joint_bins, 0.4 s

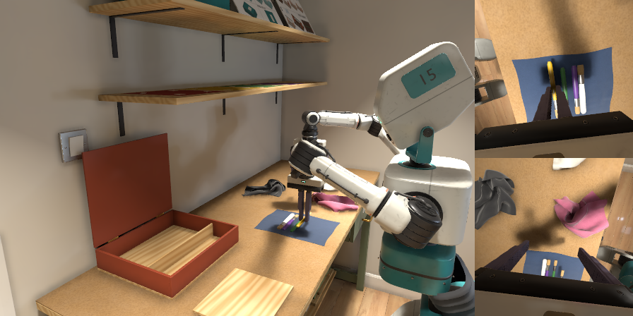R joints 126 44 -112 86 115 -96 -53, 491 -274 147, -1 0 -100, -100 -1 1, 128. L joints 115 -2 -108 79 118 -79 -15, 430 -65 49, -1 1 -100, 100 2 -1, 12. Torso joints 212. Base. Camera 30 1109 596, 49 -83 -25, -86 -51 -1

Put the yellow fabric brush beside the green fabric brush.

128 128 128 128 128 128 128 255 115 114 124 114 120 134 129 19 128 128 128 128
